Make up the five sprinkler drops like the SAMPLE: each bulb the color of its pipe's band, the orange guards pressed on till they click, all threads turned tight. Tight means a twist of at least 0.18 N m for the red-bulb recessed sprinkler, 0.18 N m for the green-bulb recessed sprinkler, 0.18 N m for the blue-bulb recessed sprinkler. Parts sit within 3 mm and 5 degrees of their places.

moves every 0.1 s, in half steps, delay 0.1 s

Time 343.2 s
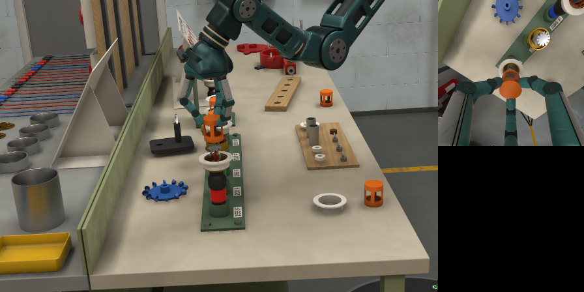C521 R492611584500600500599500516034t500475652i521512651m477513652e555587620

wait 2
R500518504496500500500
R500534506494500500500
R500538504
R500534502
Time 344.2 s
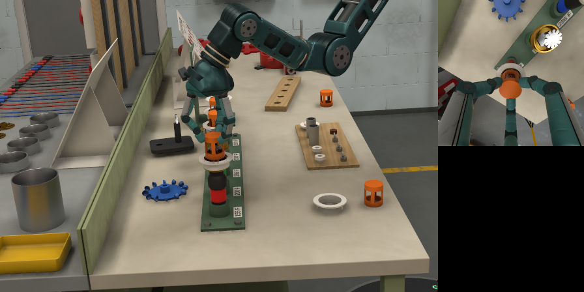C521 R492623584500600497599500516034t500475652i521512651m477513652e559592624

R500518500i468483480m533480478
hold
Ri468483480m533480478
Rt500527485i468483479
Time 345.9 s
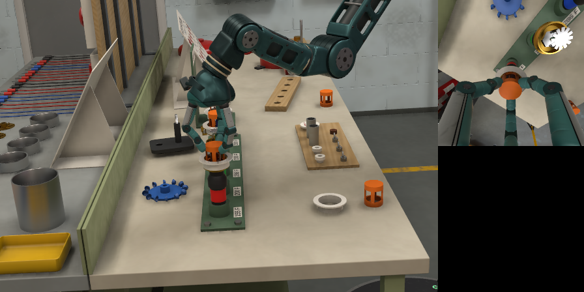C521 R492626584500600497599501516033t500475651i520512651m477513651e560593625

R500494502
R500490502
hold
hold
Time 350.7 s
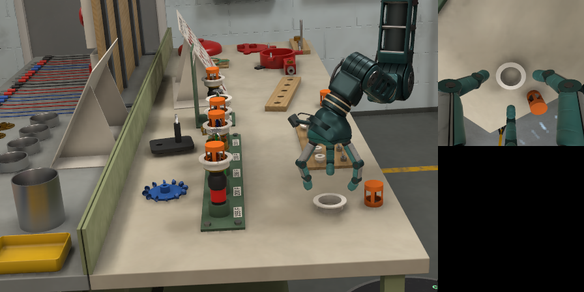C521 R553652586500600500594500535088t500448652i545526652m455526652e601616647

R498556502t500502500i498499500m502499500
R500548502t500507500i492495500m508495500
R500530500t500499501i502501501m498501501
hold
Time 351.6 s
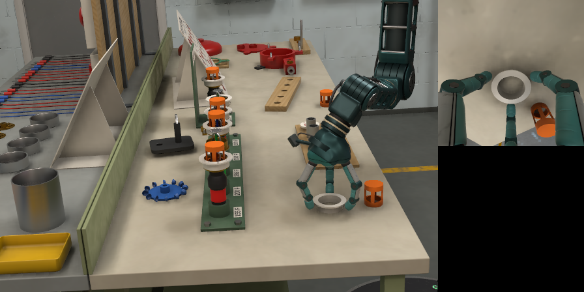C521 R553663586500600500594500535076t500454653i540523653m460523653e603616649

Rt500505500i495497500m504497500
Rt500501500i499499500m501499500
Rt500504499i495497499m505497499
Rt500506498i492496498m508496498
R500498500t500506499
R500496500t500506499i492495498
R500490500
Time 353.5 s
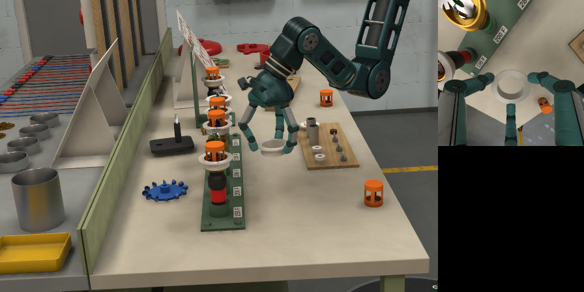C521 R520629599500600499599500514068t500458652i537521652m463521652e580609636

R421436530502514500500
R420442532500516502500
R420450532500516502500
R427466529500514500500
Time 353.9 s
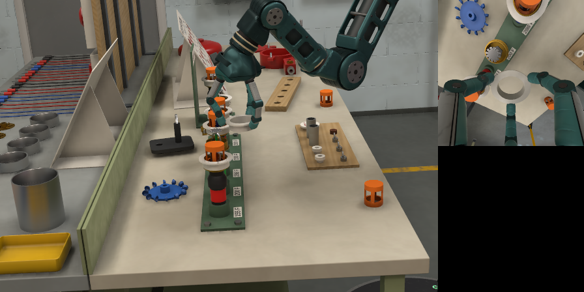C521 R505618605500600500600500504068t500458652i537521652m463521652e568603633

R437486523500512500500
R459504514
R482514507
R496514502500502502500
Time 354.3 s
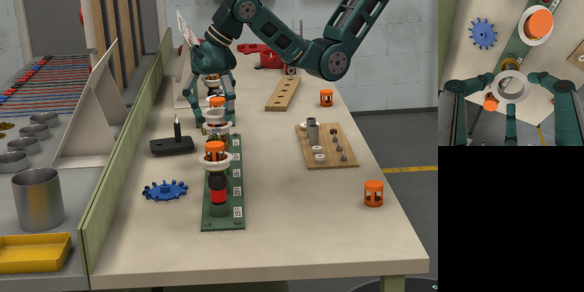C521 R494616610501600500600499498068t500458652i537521652m463521652e559597634

R500512500
R500506500
hold
hold
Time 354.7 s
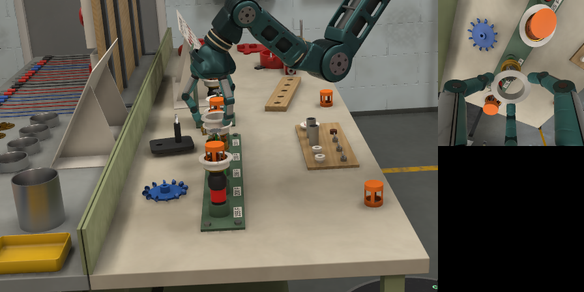C521 R493618610500600500600500497068t500458652i537521652m463521652e560597634

hold
hold
R498516506
R496534510
R496546510
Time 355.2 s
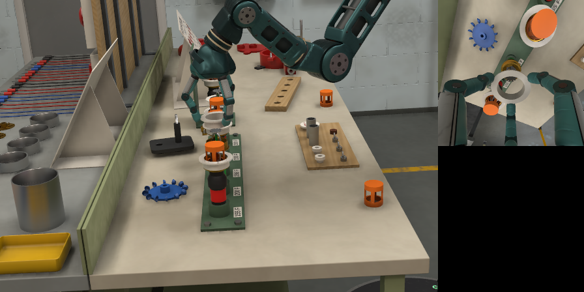C521 R493619610500600500600500497068t500458652i537521652m463521652e560598635

R496546508
R498536504
R500524500
R502518500
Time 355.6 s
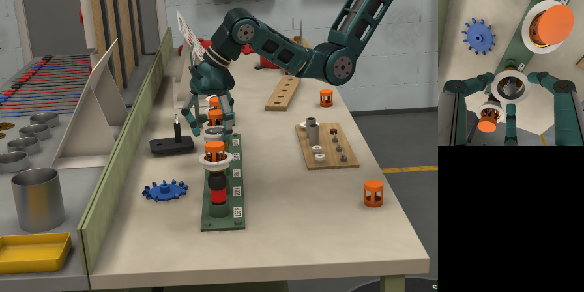C521 R492629612500600500600500497068t500458652i537521652m463521652e563601637

R500516500i493495499m507495499
R500514500
R500514500
R500510500
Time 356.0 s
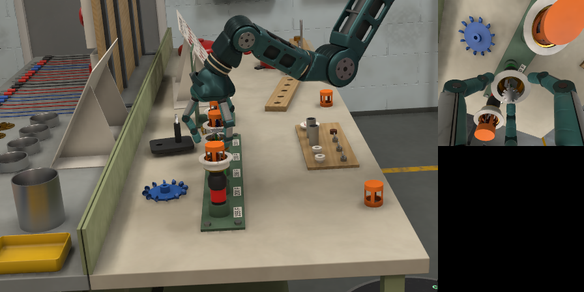C521 R493632611500600500600500497068t500458652i537521652m463521652e564602638

hold
Rm507495499
Rm507495499
Rt500505499i495496499m505496499
Rt500502500i498499500m502499500
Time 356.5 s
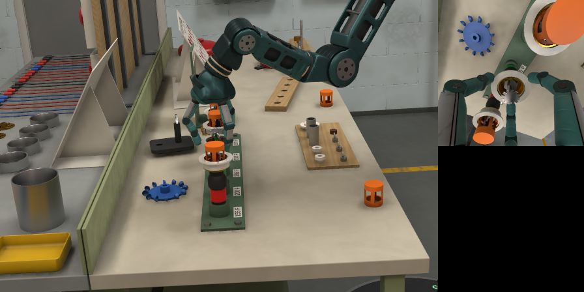C521 R493633611500600500600500497069t500457652i537521653m463522653e564602638

Rt500499500i501500500m499500500
Rt500498500i501501500m499501500
Rt500498500i502501500m498501500
Rt500498500i502501500m498501500
Rt500495500i504503500m496502500
hold
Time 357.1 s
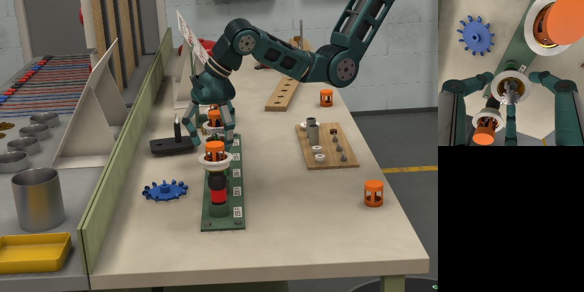C521 R493633611500600500600500497075t500454652i540523653m460523653e565602638

hold
hold
R500498500
R500486500
R500470500
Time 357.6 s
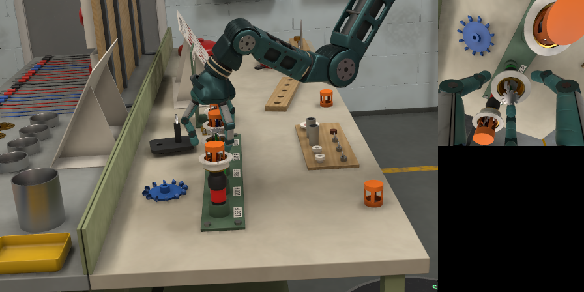C521 R493633611500600500600500497081t500451652i542524653m458524652e564602637

R500456500
R502450500
R514450497500496500500
R530458491502492500500
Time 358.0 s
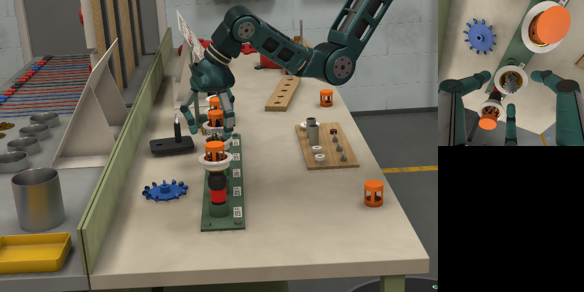C521 R493625611500600500600500497081t500451652i542524653m458524652e562600636

R561474483502488500500
R587492476500482498500
R601508473500478498500
R605518473500478498500
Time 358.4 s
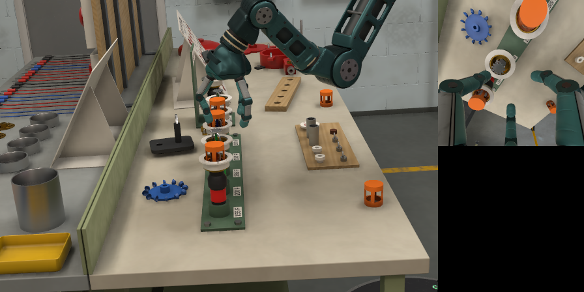C521 R507619607500600500600500508081t500451652i542524653m458524652e571604635

R603528475500478498500
R601532473500478498500
R599534472500478498500
R599536472500480498500
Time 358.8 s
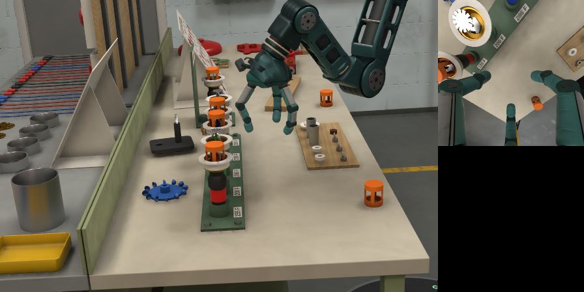C521 R529625602500600500597500524081t500451652i542524653m458524652e586611639

R599538474500480498500
R597538474500478500500
R595540474498480500500
R595542474498480498500
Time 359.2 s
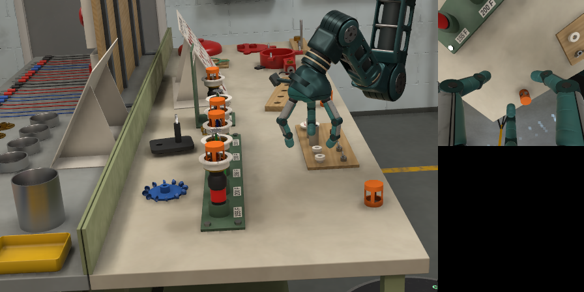C521 R550633596499600501592501539081t500451652i542524653m458524652e599615646

R597544474500480498500
R593542476500480498500
R579536480500482498500
R561528483500486498500
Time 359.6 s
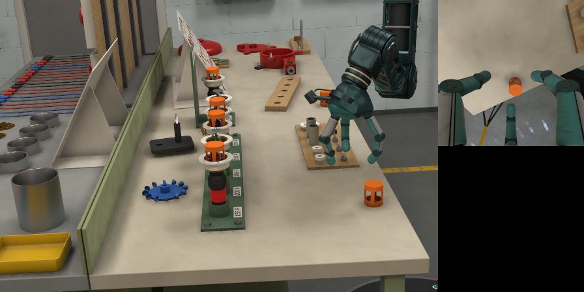C521 R567641591499600500587500550081t500451652i542524653m458524652e605617652

R539520488498492498500
R522512493498496498500
R512506497
R506502498500498500500
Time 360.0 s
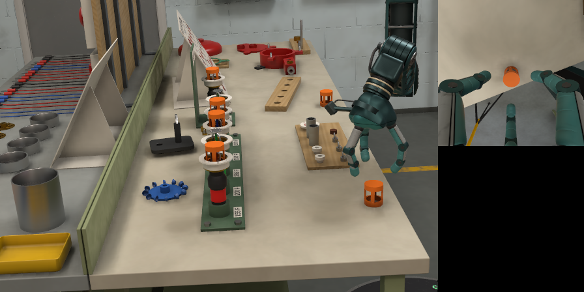C521 R577645588500600500583500556081t500451652i542524653m458524652e607617655

hold
hold
hold
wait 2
R500522500t500506500i495497500m505497500
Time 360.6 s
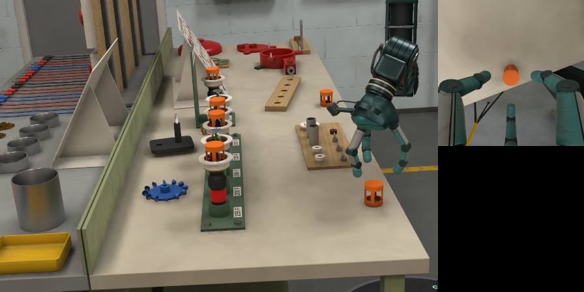C521 R578645588500600500582500557081t500451652i542524653m458524652e607617656

R500544500t500511500i490494500m510494500
R502552502t500512500i490494500m510494500
R500544500t500511500i490494500m510494500
R500528500t500504499i495497499m505497499
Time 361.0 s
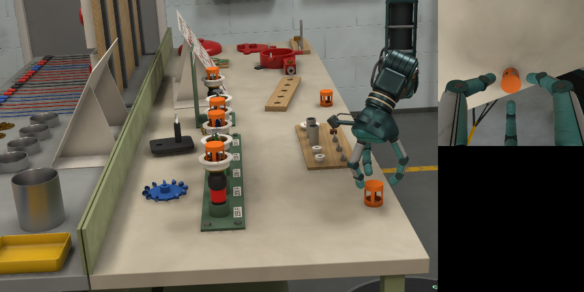C521 R578655588500600500582500557058t500463652i532519653m468519653e608617659

Rt500501500i498499500m501499500
Rt500501500i498499500m502499500
Rt500505500i494497499m506497499
Rt500504500i496498500m504498500
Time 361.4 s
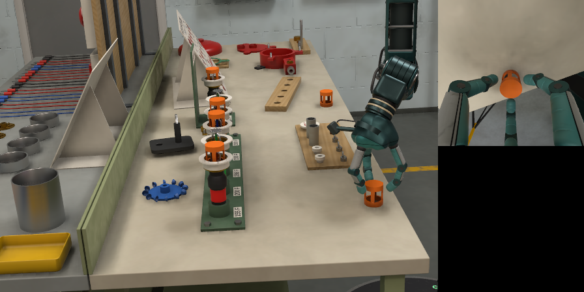C521 R578656588500600500582500557050t500466652i529516652m471517652e609617660

Rt500504500i496498500m504498500
Rt500504501i497498501m503498501
Rt500504500i496498500m504498500
Rt500505500i496498500m504498500
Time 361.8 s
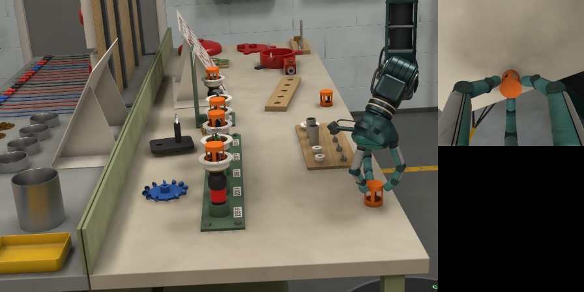C521 R578656588500600500582500557040t500472653i524514653m476514653e609617660

Rt500506500i498499500m505497500
Rt500506498i492495497m508496497
Rt500516493i478488489m521488489
Rt500526486i467481478m532482478
Rt500528485i465480476m534481476
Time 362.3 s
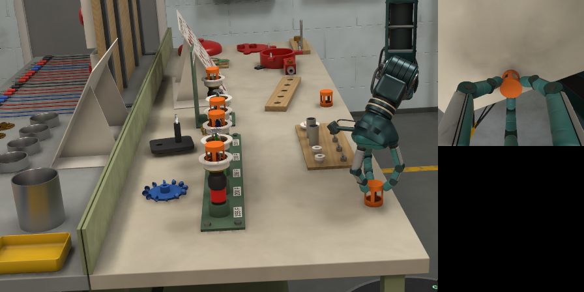C521 R578656588500600500582500557035t500474652i522513652m478513652e609617660

Rm533481477
R500498500t500526486
R500496500
R500488500
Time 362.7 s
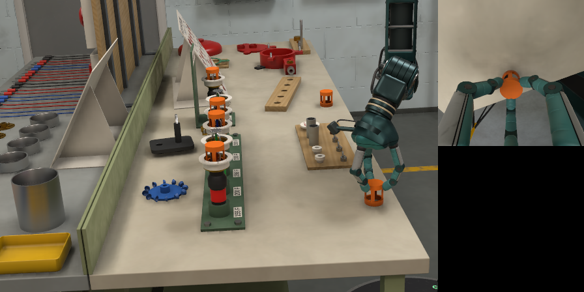C521 R578656588500600500582500557034t500476652i522513652m478513652e609617660

R498480500
R486468503500502500500
R470456509500506500500
R445444516500512500500
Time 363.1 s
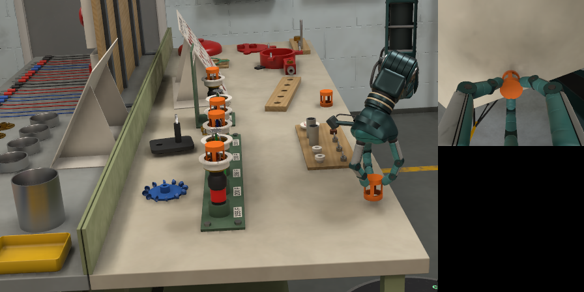C521 R577652589500600500583500556034t500476651i522513652m478513652e608617658

R423436521500518500500
R411436524502520500500
R407440524502520500500
R407444524500520500500
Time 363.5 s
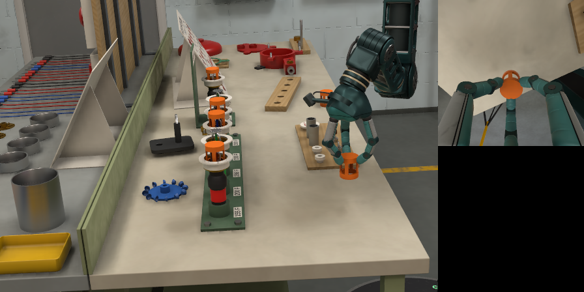C521 R562639593500600500588500547034t500476651i522513652m478513652e604616651

R405446526500520500500
R405448526502520502500
R403450526502520502500i466481477m534482478
R403450526502520500500i466481477m534482478
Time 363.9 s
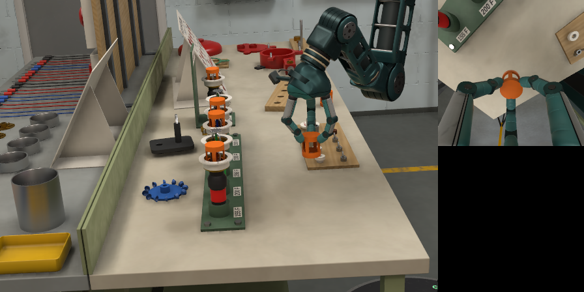C521 R540626599500600500595500531033t500476651i522513652m478513652e588612639

R401452528500522500500i465481477m534482478
R401456528500522502500i465481477m534482478
R399458527502522502500i465481477m534482478
R401460528502522502500i465481477m534482478
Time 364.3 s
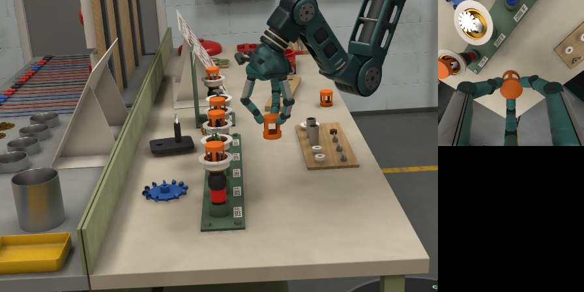C521 R518617604501600500599499516033t500476651i522513652m478513652e571604634

R401464528500520502500i465481477m534482478
R409474524500518502500i465481477m534482478
R423484521500516502500i465481477m534483478
R449498514500512502500i465481477m534483478
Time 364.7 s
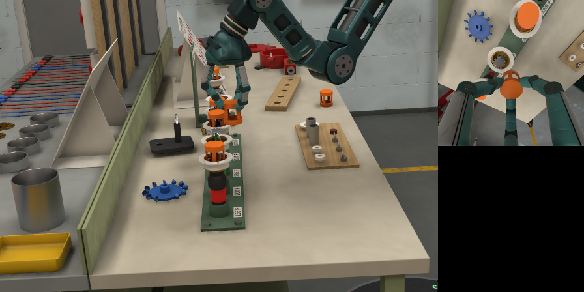C521 R500611609501600500600499503033t500476651i522513652m478513652e560597633

R472506509500508502500i465482477m534483478
R490508504t500525487i465482477m534483478
R496506500i465482477m534483478
Ri465482477m534483478
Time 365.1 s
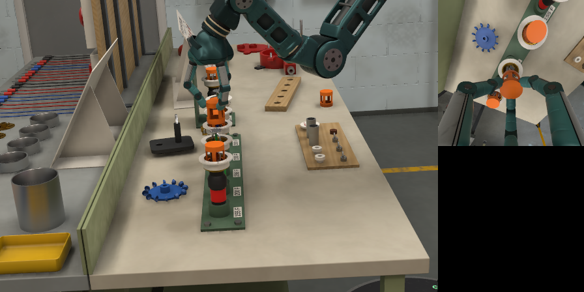C521 R493611612500600500600500497034t500476651i522513652m478513652e557595634

R500502500i465482477m534483478
Ri465482477m534483478
Ri465482476m534483477
Ri465482476m535483477
Ri465482477m535483478
Ri465482477m535483478
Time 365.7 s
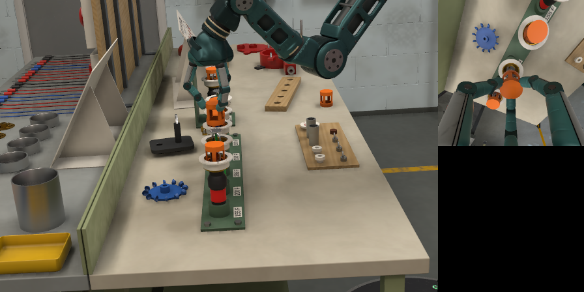C521 R493612611500600500600500497033t500476651i522513652m478513652e557595634

Ri465482477m535483478
R500502500i465482477m535483478
R500516500i465482477m535484477
R498532502i465482477m535484477
R500536502i465482477m535484477
R500534502i465482477m535484478
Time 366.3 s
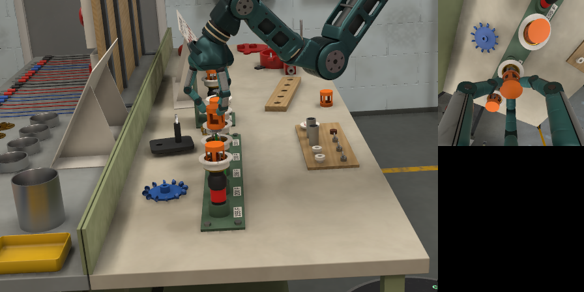C521 R492616612500600500600500497033t500476651i522513652m478513652e559597635

R500532500i465482477m535484478
R500532500i465482477m535484477
R500530500i465482477m535484477
R500530500i465482477m535484477
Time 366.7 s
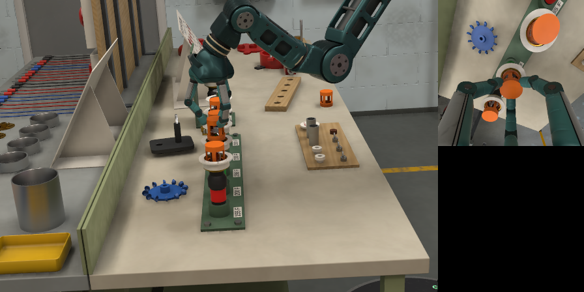C521 R492622612500600500600500497033t500476651i522513652m478513652e561599636

R500518500i465483477m535484477
Ri465483477m535484477
Ri465483477m535484477
Ri465483477m535484477
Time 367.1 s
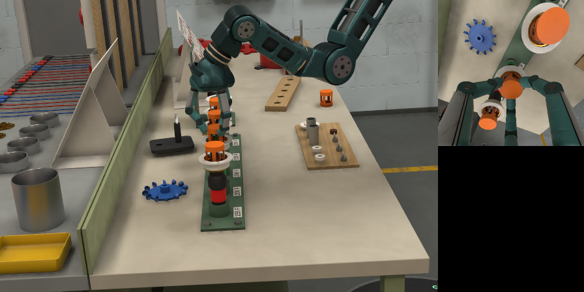C521 R492626612500600500600500497033t500476651i522513652m478513652e562600636

Ri465483477m535484477
R500508500i465483476m535484477
R500516500i465483476m535484477
R502522502i465483477m535485477
R502526502i465483478m535485478
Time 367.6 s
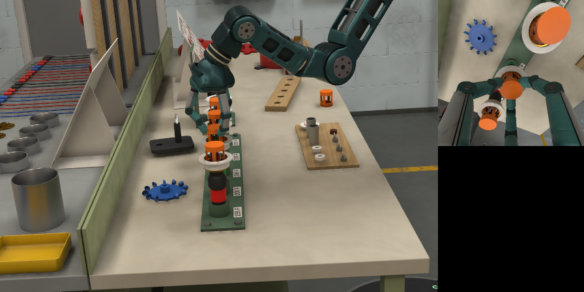C521 R492626612499600500600501497033t500476651i522513651m478513651e563600637

R500528500i465483478m535485478
R500528500
hold
hold
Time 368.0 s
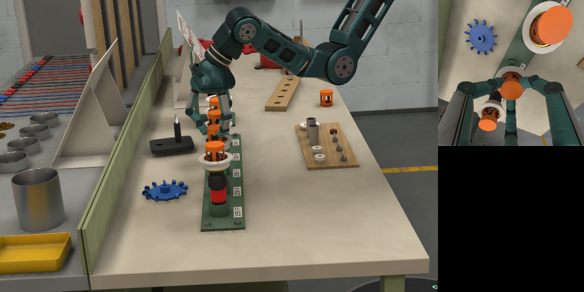C521 R492627611498600500600502497033t500476651i522513651m478513651e563600637

R500520502
R502510502
R500504502
R500498502
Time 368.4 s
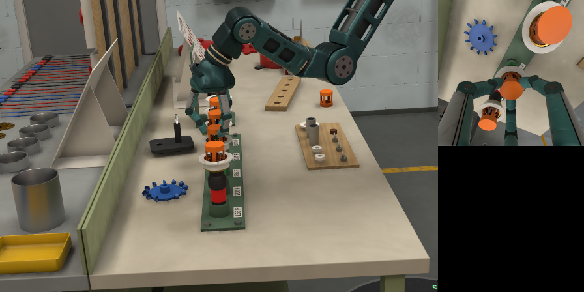C521 R492626611499600500600501497033t500476651i522513651m478513651e562600637

R502494502
R500492502
R500492502
hold
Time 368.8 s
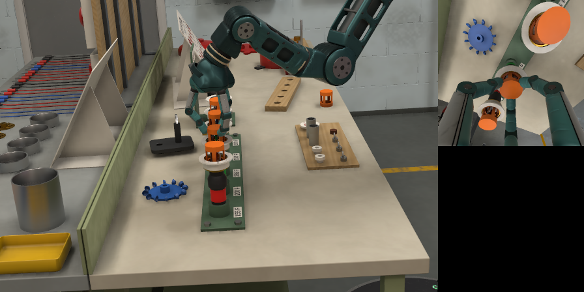C521 R492626611500600500600500497033t500476651i522513652m478513651e562600636

hold
Rt500514494i482489491m518489491
Rt500501500i499500500m501500500
Rt500499500i501500500m499500500
Rt500499500i501501500m499500500
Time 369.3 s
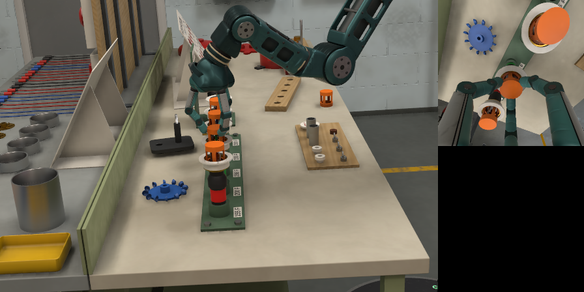C521 R492626612500600500600500497037t500474652i523513652m476514652e562600636

R502496500t500499499i501501499m499500499
Rt500498499i502501499m499500499
Rt500491500i507504500m494504499
Rt500490500m493504500
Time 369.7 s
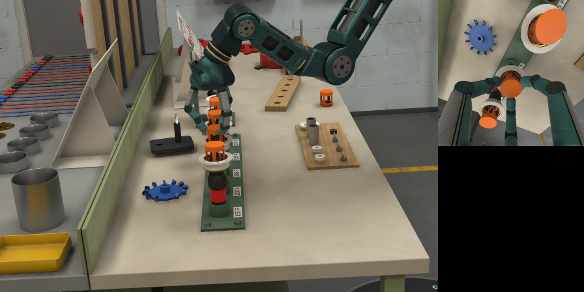C521 R492625612500600500600500497041t500472651i525514652m474515652e562600636

Rt500493501i506503501
hold
R500498500
R500492500
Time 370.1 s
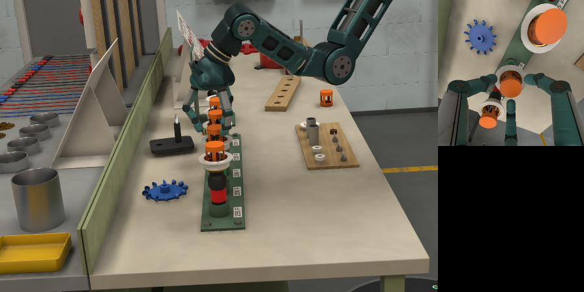C521 R493625612500600500600500497057t500463652i531518653m468518652e562600636

R500484500
R500480500
R504474510500502500500
R513466525500508500500
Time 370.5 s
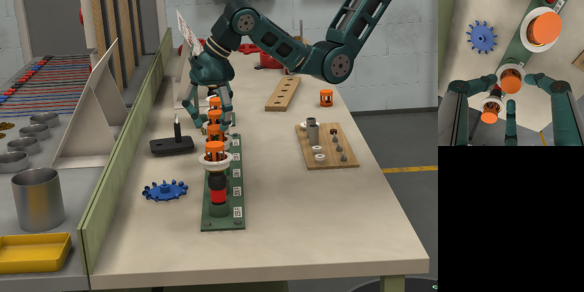C521 R493621612500600500600500497057t500463652i531518653m468518652e561599636

R526466549500516498500
R541474576500524498500
R550484594500528500500
R556494601500530500500
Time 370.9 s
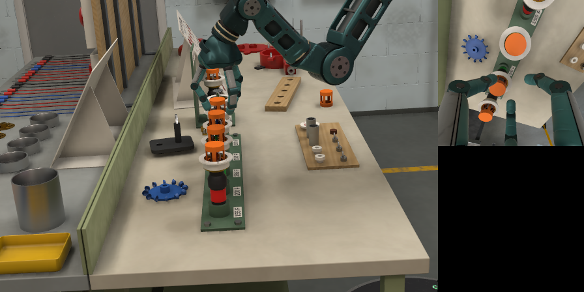C521 R499615624500600500599500484057t500463652i531518653m468518652e562600639

R555500603500530498500
R555504603502532498500
R553508603502532498500
R554510601502530498500
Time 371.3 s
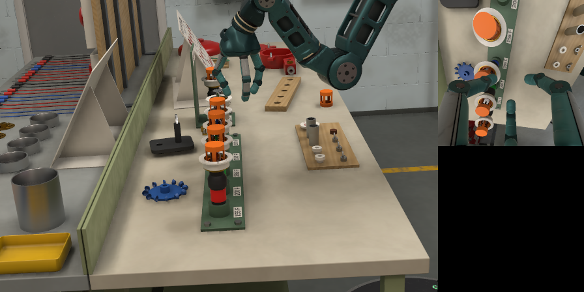C521 R512615648499600500591501460057t500463652i531518653m468518652e571608651

R554510601500530498500
R555512603500532498500
R556514601502532498500
R554516601502530498500
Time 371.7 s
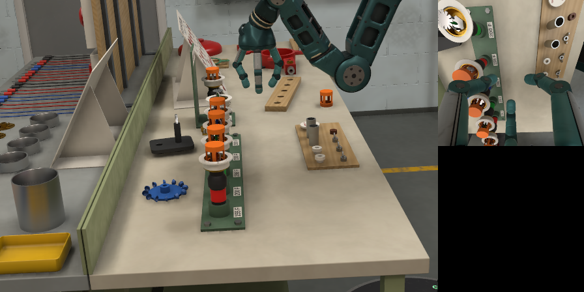C521 R524618669500600499580500440057t500463652i531518653m468519652e579612659

R554516599502530498500
R554516601502530500500
R554516599502530500500
R554518601502530498500
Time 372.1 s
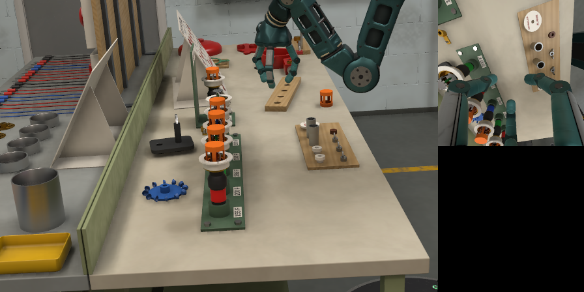C521 R535621690500600499565500424057t500463652i531518653m468519652e587614665

R552518598502530498500
R552520598502530500500
R552520598502530500500
R552520600502530498500
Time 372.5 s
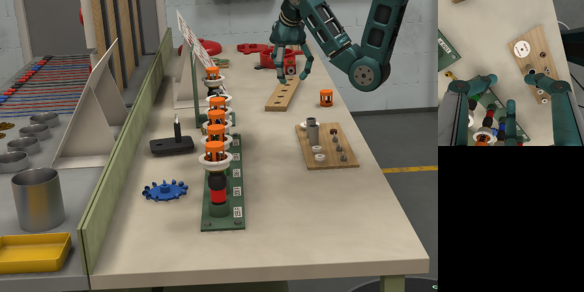C521 R546625711500600499546499411057t500463652i531518653m468519652e593615670

R552522598502530498500
R554524601502532500500
R552524598502530500500
R550524598502530500500
